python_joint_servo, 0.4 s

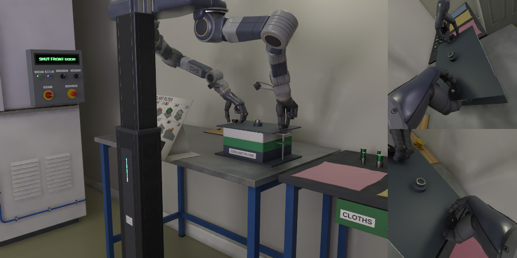R joints 87 82 -127 107 50 -23 26, 401 -321 1020, -1 0 -100, 95 30 -1, 45, tips 15 17 124, 24 77 126, 6 77 126, -10 41 66, -22 39 59. L joints 24 71 -114 95 57 -33 17, 399 -52 1016, 0 0 -100, -36 93 0, 46, tips 15 -16 124, 24 -78 125, 6 -77 125, -10 -40 66, -22 -39 59. Torso joints 791. Base. Camera -881 -1180 1270, 66 73 -17, 74 -67 -1
right.servo_j([1.518, 1.429, -2.217, 1.871, 0.880, -0.407, 0.454])
right.gripper.move(0.045)
right.move_thumb(0.015, 0.017, 0.124)
right.move_index(0.024, 0.077, 0.126)
right.move_middle(0.006, 0.077, 0.126)
right.move_ring(-0.010, 0.041, 0.066)
right.move_little(-0.022, 0.039, 0.059)
left.servo_j([0.415, 1.241, -1.983, 1.651, 1.002, -0.580, 0.291])
left.gripper.move(0.046)
left.move_thumb(0.015, -0.016, 0.124)
left.move_index(0.024, -0.078, 0.125)
left.move_middle(0.006, -0.077, 0.125)
left.move_ring(-0.010, -0.040, 0.066)
left.move_little(-0.022, -0.039, 0.059)
torso.move(0.791)
base.move(0.000, 0.000, 0.000)

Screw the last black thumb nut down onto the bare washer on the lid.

right.servo_j([1.203, 1.750, -2.550, 1.772, 0.855, 0.094, 0.646])
right.move_little(-0.022, 0.040, 0.059)
left.servo_j([0.415, 1.240, -1.982, 1.656, 0.995, -0.584, 0.297])
left.move_middle(0.007, -0.077, 0.125)
left.move_little(-0.021, -0.039, 0.059)
